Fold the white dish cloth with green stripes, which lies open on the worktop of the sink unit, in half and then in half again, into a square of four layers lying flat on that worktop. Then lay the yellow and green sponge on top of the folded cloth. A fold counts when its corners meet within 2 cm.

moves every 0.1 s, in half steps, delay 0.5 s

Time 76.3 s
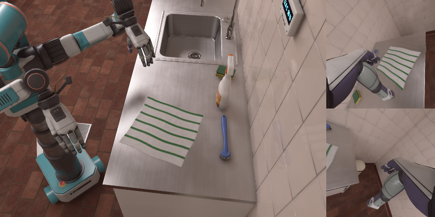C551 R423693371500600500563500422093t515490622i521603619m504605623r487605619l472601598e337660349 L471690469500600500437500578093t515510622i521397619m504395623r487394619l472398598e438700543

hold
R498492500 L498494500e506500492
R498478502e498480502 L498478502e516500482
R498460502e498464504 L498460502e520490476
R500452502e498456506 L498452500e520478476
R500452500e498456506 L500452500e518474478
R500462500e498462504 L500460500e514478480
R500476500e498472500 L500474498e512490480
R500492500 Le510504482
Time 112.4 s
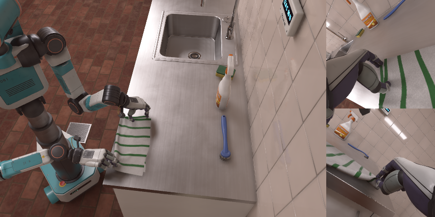C551 R447756379564576493576436492000t517545619i523559622m505556621r492528564l483531556e320735357 L469761443502600500410501457059t516491622i524416623m507416623r491469578l482468570e391764469

Lt501486500i499507500m499508499r500501496l501501496
L498504502500500498500t501483500i499507500m499508499
Li500507500m500507499r500501496l502501496
Lt500493500m500504500r500501496l502500496
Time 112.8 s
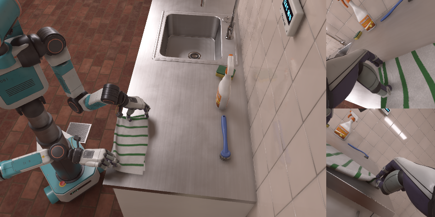C551 R447756379564576493576436492000t517545619i523559622m505556621r492528564l483531556e320735357 L468761444501600500407501462069t515498622i524413623m507413623r491469578l482468570e391765470

Lt500498500r500501496l501500496
Li500502500m500502501r500501496l500501497
Li500502500m500502500r500501496l500500498
Lt499499500i500503500m500503500r500500497l500500501
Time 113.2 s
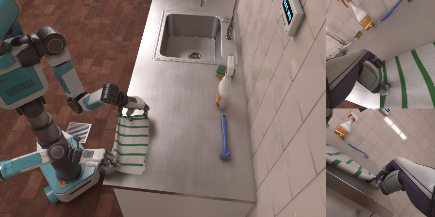C551 R447756379564576493576436492000t517545619i523559622m505556621r492528564l483531556e320735357 L468761444502600500407501462050t516486622i523421623m506422622r492470575l483469566e391765470

Li500503500r500499499l500499503
Lm500502500r500499501l500500504
Lr500499502l500500504
Li500501500m500501500r500500502l500500504
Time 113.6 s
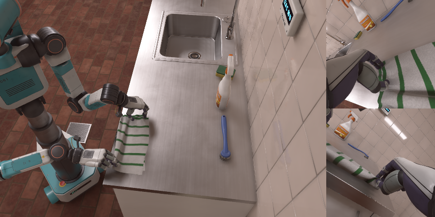C551 R447756379564576493576436492000t517545619i523559622m505556621r492528564l483531556e320735357 L468761444502600500407502462043t516483621i523425623m506425623r492471571l483469561e391765470

Lr500500502
L504504500502502500500t499502501i500496500m500496501r499500502
L508504498502504500500t499506501i500490500m500489501r499499503l500498504
L514506496500506500500t500507500i500488500m500487500r500499503
L516506496500508500500t501506500r500499503l500499502
L518504496500508498500t502504500l500500502
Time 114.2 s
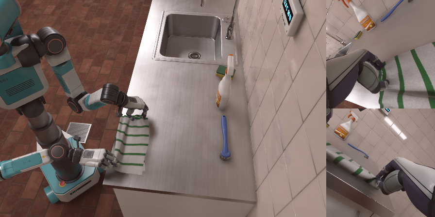C551 R447756379564576493576436492000t517545619i523559622m505556621r492528564l483531556e320735357 L468761444502600500407502462039t516483621i523428623m506429622r492470573l482469566e391765470

L520504494500508498500t503502500
L520504494502508500500
L518504494502508500500t502498500m500501500
L514504494500506498500t501492500i500503500m500504500r500501497l501500499
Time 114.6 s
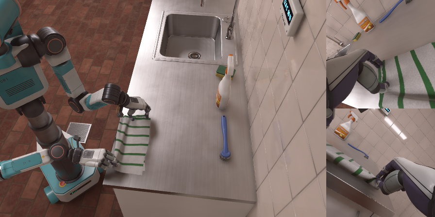C551 R447756379564576493576435492000t517545619i523559622m505556621r492528564l483531556e320735357 L470761443501600500406501466058t513489622i523416623m506416623r491469577l482468569e393764470

L510504496500504498500t501486499i500506500m500507499r500501496l501501496
Lt501487499i500506500m500507499r500501496l502501496
Lt501493500m500504500r500501496l502501496
Lt500499501r500501496l501500496
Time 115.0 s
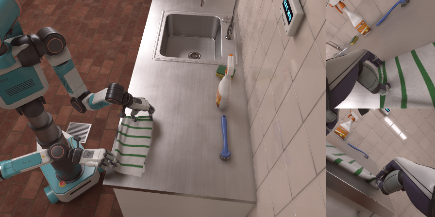C551 R447756379564576493576436492000t517545619i523559622m505556621r492528564l483531556e320735357 L474761441501600500404501472061t515491622i523415623m506415623r491469578l482468570e396764470

Lt500501501r500501496l501501496
Lt500502500i500501500m500501500r500501496l500500498
L500498500r500500497
L496484502i500502500m500502501r500500499l500499502
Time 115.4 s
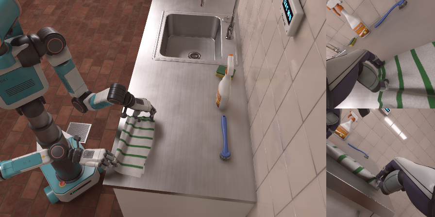C551 R447756379564576493576436492000t517545619i523559622m505556621r492528564l483531556e320735357 L476761441501600500404501473042t516479621i523421623m506422622r491470575l483469565e397764470

L492474502500494500500t499501501
L488478500500482500500t499503501i500499500m500498500r500499503l500499504
L486490500500474502500i500498500l499499505
L484494500498470502500t500504500i500497500m500496500r500500504l499499505
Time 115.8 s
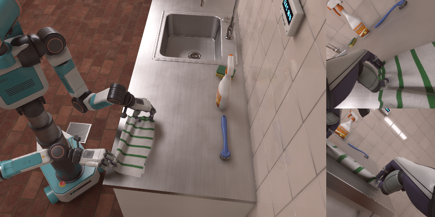C551 R447756379564576493576436492000t517545619i523559622m505556621r492528564l483531556e320735357 L476761441502600500404502473042t516480621i523422623m506423622r492471571l483470562e397763470

L482498502498472502500t500501500i500499500m500499500r500499503l499499504
L484500502500476502500r500499503
L488502500500484502500l500499502
L494502500500492500500l501500502
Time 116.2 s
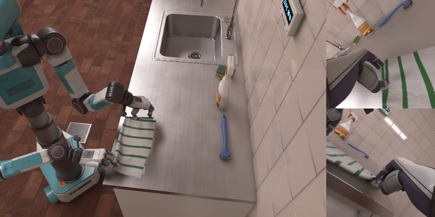C551 R447756379564576493576436492000t517545619i523559622m505556621r492528564l483531556e320735357 L474757441501600500407501463045t515483622i523422623m506423623r492470573l483469565e398763466

hold
hold
Ll500500501
L500502500t500501500i500499500m500499500
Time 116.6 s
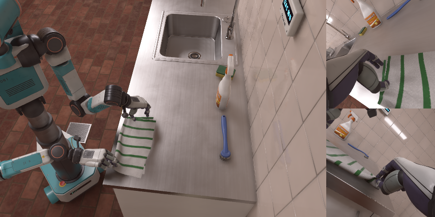C551 R447756379564576493576436492000t517545619i523559622m505556621r492528564l483531556e320735357 L470757441500600499415499447047t515484622i523421623m506421623r492469577l481468569e396762462

L500510504500504502500
L498516506
L498518504500502502500t500501500m500499500
L498514500
L500508500
hold
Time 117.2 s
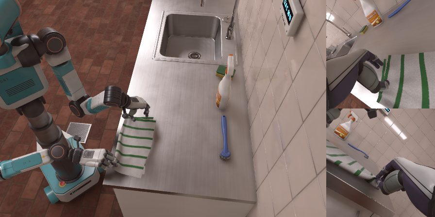C551 R447756379564576493576436492000t517545619i523559622m505556621r492528564l483531556e320735357 L470758441500600499416500446048t515484622i523421623m506421623r492469578l482468570e395762462

hold
hold
L498502502
L498504502500500498500
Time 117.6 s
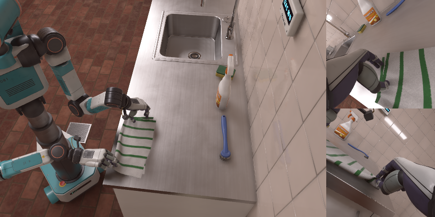C551 R447756379564576493576436492000t517545619i523559622m505556621r492528564l483531556e320735357 L470761442498600500415498448049t515485622i523420623m506420623r492469578l482468570e394763463

L500506502
hold
hold
L500506500500502500500t500502500i501498499m500498500
L498504502500506500500i501497499
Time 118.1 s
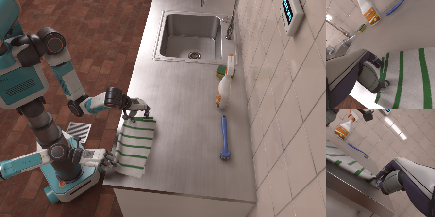C551 R447756379564576493576436492000t517545619i523559622m505556621r492528564l483531556e320735357 L470761442499600499415499448050t515485622i523420623m506420623r492469578l482468570e393763464

L496504502502508500500t500504500i501495499m501496500
L494504502502510500500t500504500i500497500m501496500
L494506502500510500500t499505501m501495501
L494506502500510500500t499506501i499499501m500495500
L494504502500510500500t498507501i499498501m500494501
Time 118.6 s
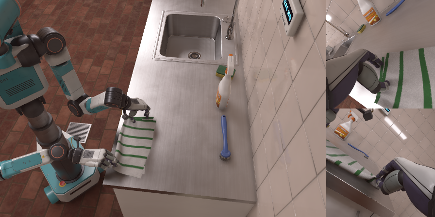C551 R447756379564576493576436492000t517545619i523559622m505556621r492528564l483531556e320735357 L470761442499600499414498449051t515486622i524419622m506419623r492469578l482468570e393763464

L496506502500508500500t498508500i500498500m500494500
L496506502502508500500t498507500i500497500m500496500
L494506502502508500500t498507500i500496500m500495500
L494504502500508500500t499508500i500494499m500494500
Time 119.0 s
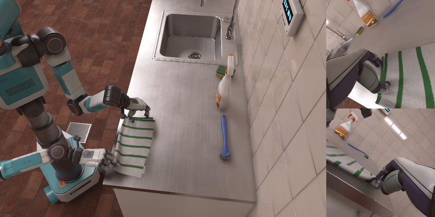C551 R447756379564576493576435492000t517545619i523559622m505556621r492528564l483531556e320735357 L469761442499600499410499456058t516488622i524415623m507416623r492469578l482468570e392764466

L494506502500508500500t499507500i500494499m500499500
L496506502500506500500t499506500i500496499m500499500
Lt500495500i500503500m500503500l501500500
L498504500t501486500i500508501m500507500r500501496l501500497
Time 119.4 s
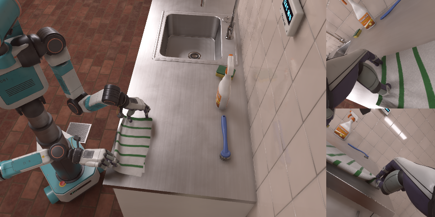C551 R447756379564576493576436492000t517545619i523559622m505556621r492528564l483531556e320735357 L468761442499600500408499461068t515494622i524413623m507409623r492469578l482468570e391764468

Lt501481500i500509502m500509500l502501496
Lt501486500r500501496
Lt500494500r500501496l502501496
Lt499500500i500501500m500501500r500501496l501501496
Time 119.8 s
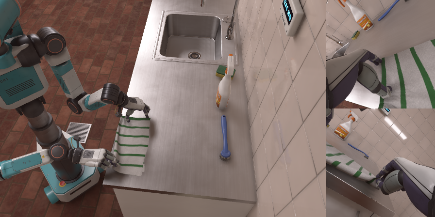C551 R447756379564576493576436492000t517545619i523559622m505556621r492528564l483531556e320735357 L467761443499600499406499465076t515499622i523409622m507407623r492469578l482468570e390764469

Lt500502500m500499500r500501496l501501496
Lm499500500r500501496l500500498
Rt500506498i499495499r499501499l500500501 Ll500499500
Rt499499500i500499500m501502500r499500503l500500502 L498500502t499503500i500499499m500499500r499500501l500499503
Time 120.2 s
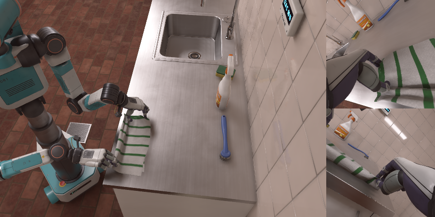C551 R447756379564576493576435492000t517545619i523559622m505556621r492528564l483531556e320735357 L467761442499600499406498465054t516485622i524417624m507416623r492470574l483469566e390764469

R496496502t499492502i500502500m501504501r499501506l500501509 L500490502t499504500i500498499r499499503l500499505
R484486506t498485503i501507501m501510502r499502512l499501512 L502470502t499504500i500497499m500498500r500500505l500500504
R476478512500500502500t499482503i501511501m500512502 L504454502500504498500t500500501i500496499m500501500r500498506l499498507
R480476516496496508500t500486502i500511501m500511501r500502506l500501506 L506460502500514500500t500499500i500501500
R490478520494492516500t500499500i500499500m500499500l500501504 L508472502498524500500t500498500i500504500m500502500
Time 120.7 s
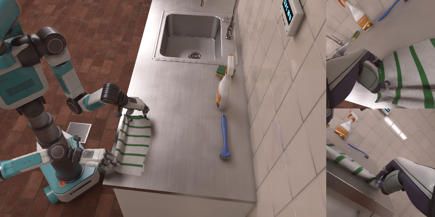C551 R447756379564576493576436492000t517545619i523559622m505556621r492529564l483531556e320735357 L467761442499600499406499465054t516486622i523417624m506416623r492471570l483469562e390764469

R498484516494490520500t500501500i500499500m500499500 L508484502498530500500t500500499i500502500m500501500
R502486514492488522500t500500499i500500499m500499500e536428466 L506488502498534500500t500497500i500504500m500503500
R504486514492488524500t500496500i500504500m500504500e540424469 L506490504496536500500i500504500m500504500
R504486516492488524500t500499500i500501500m500501500e542426477 L506492504496536500500i500505500m500505500e514500530
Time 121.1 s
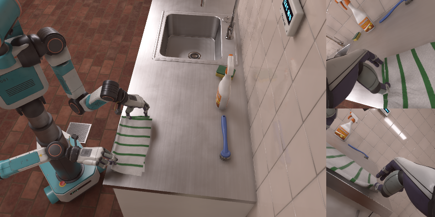C551 R444753380563577493577437493023t515529622i524567623m506568623r491531576l482531568e318732355 L468754443499600499406499467060t515490622i524413623m506415623r492470577l482468568e396763467

R506486520492488522500t500498501i500501500m500501500e542428483 L506494502496536500500t500497500e523500544
R506484522492488522500t500500501e544430489 L508492502498536500500i500504500m500504500e529496554
R506484522492488524500t500499500 L508492504498536500500t500497500e529492556
R506484522490488524500t500501500i500499500m500499500 L508494504496536500500t500497500i500504500m500504500e527492554
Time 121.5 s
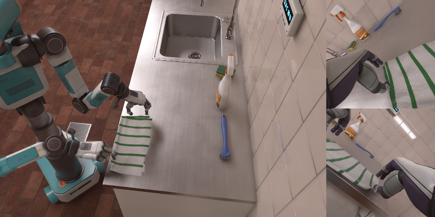C551 R443750384552585493586448502026t515527622i524568623m506568623r491532578l482532570e325718348 L469751443499600498401499490054t515487622i523418623m506418623r492469578l482467570e399763471

R506486520490488522500i500499500 L508494504496536500500e521494540
R506486522492488522500t500502500 L508494504496534500500t500497500i500504500m500504500
R508486522492488522500 L506494502496534500500t500497500
R508488526492488524500i500499500m500499500 L506496504496536502500t500496500i500504500m500504500
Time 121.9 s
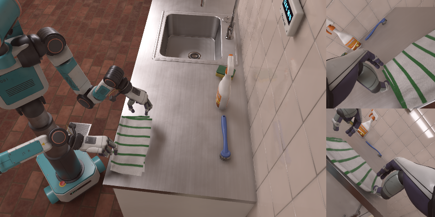C551 R444747388537593492593464513030t515525623i524570623m506570623r491532578l482532570e335703345 L471749443498600497402498517046t515484622i523423623m506423623r492469578l482467570e404762482

R510488526492488524500 L506496504496536500500t500496500
R510490528492484520500t500502500i500498500 L506496504498536500500t500495500i500504500m500504500e522486538
R508494532494478512500t500501500m500499500 L506498504498534502500t500495500e531480554
R510498538496472506500t500503500i500497500m500497500 L506498504500534504500t500495500i500503500m500503500e535476554
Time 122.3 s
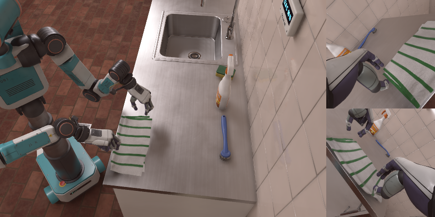C551 R445744392521597488596482523027t515526622i524569623m506569623r491532578l482532570e344690347 L473748444497600495410499543038t515481622i523427623m506427623r492469578l482467570e408761488

R513502544496468504500t500504498i500497499m500497499l501500500 L506500502500534506500t500495500i500502500e535472550
R515504546496464502500t500501500i500498500m500499500 L506500502500534506500t500496499m500502500r500500499l501500500e533468550
R515508550498464500500t500501500i500499500m500499500 L504502504500532506500t499500500i500499500m501500500e531466548
R515508550498464500500t500505499i500497499m500497499r500499498 L504502504500532504500t500498500i500503500m500503500e531466546
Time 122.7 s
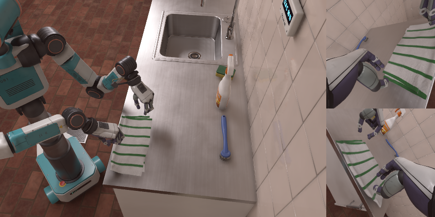C551 R446742398507598484594499534025t515528622i524567623m506568623r491532578l482532570e353682353 L474748445495600495425500566029t515476622i523432623m506432623r492469578l482467570e413758496

R515508548498464502500t500501500i500498500m500498500r500499500 L504502502500534504500t499500500i500501500m500501500e531464542
R517508548496464502500t500503500i500497499m500496500e528530532 L502502502500534506500t500494498i500503499m500503499r500501498l500500499e530464534
R517510550496464500500t500501500i499500500m500499500e528544536 L502504502500534506500t500499500i500502500m500501500r499500500l500500501
R515510548498464500500t500499500i500502500e526544538 L502506502500532504500t500497501i500503500m500504501e526472516
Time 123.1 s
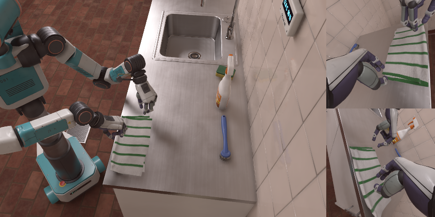C551 R449743407509598483582502556020t515530622i524565623m506565623r491532578l482532570e359683358 L475748445489599497444497583021t515471622i523434623m506434623r492469578l482467570e421751507

R513508540498464500500t500502500i500499500m500498500e524532536 L502506500500532504500m500504501r500500501
R511512540496466500500t500504501m500496501 L502508502502532504500t500496500i500504499m500505500e526468514
R515526550498472500500 L500516502502530504500t500495500i500505499m500504500e520476510
R519532556498480500500t500504500i500498500m500495500r500501500 L500524504500524502500t500495500i500503500m500506500r500500499
